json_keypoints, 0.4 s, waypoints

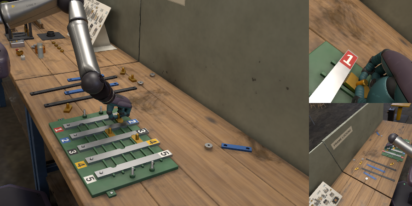R 487 -312 28, 6 10 -99, 99 12 8, 2, tips 18 34 106, 18 57 108, 6 45 63, -10 42 56, -22 42 51. Base. Camera -24 -1387 702, 47 76 -45, 86 -51 5
{"arm": {"points": [479.3, -324.6, 147.2, 476.1, -313.6, 27.2, 497.5, -311.0, 28.8], "thumb": [17.6, 34.3, 106.0], "index": [18.5, 56.5, 108.0], "middle": [6.3, 45.3, 62.7], "ring": [-10.0, 42.2, 56.2], "little": [-21.9, 41.8, 50.7]}, "base": [0.0, 0.0, 0.000]}

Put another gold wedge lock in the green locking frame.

{"arm": {"points": [479.3, -307.4, 141.6, 476.5, -311.4, 21.3, 496.3, -308.8, 22.4], "thumb": [18.5, 38.3, 103.8], "index": [19.5, 51.4, 104.9], "middle": [6.3, 45.0, 62.5], "ring": [-10.1, 42.4, 56.1], "little": [-21.2, 41.1, 51.3]}}
